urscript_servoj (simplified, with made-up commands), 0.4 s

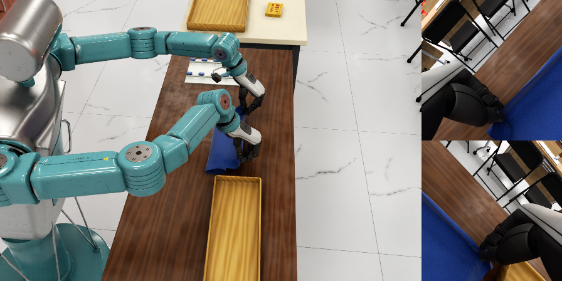R joints 112 8 -95 66 -112 74 -112, 685 -26 45, -13 2 -99, 99 -10 -13, 0, tips 15 41 126, 22 52 126, 5 48 126. L joints 98 25 -68 60 67 -72 15, 727 179 43, -13 3 -99, -94 31 14, 0, tips 15 -39 125, 21 -51 126, 4 -46 125. Torso joints 130. Base. Camera 536 -952 991, 5 73 -69, 100 -8 -2
right: servoj([1.9475, 0.1417, -1.6592, 1.1520, -1.9533, 1.2985, -1.9525])
right: rq_move(255)
right: set_thumb([0.015, 0.041, 0.126])
right: set_index([0.022, 0.052, 0.126])
right: set_middle([0.005, 0.048, 0.126])
left: servoj([1.7114, 0.4358, -1.1893, 1.0555, 1.1685, -1.2570, 0.2549])
left: rq_move(255)
left: set_thumb([0.015, -0.039, 0.125])
left: set_index([0.021, -0.051, 0.126])
left: set_middle([0.004, -0.046, 0.125])
set_torso([0.130])
set_base([0.000, 0.000, 0.0000])

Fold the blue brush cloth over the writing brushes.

right: servoj([1.9008, 0.1069, -1.6666, 1.0341, -1.9546, 1.2388, -2.0183])
right: set_thumb([0.017, 0.063, 0.116])
right: set_index([0.020, 0.040, 0.120])
right: set_middle([0.004, 0.044, 0.122])
left: servoj([1.6959, 0.3622, -1.1890, 0.9046, 1.1616, -1.1988, 0.1850])
left: set_thumb([0.017, -0.062, 0.115])
left: set_index([0.020, -0.039, 0.120])
left: set_middle([0.004, -0.045, 0.122])
set_base([0.000, 0.000, 0.0002])
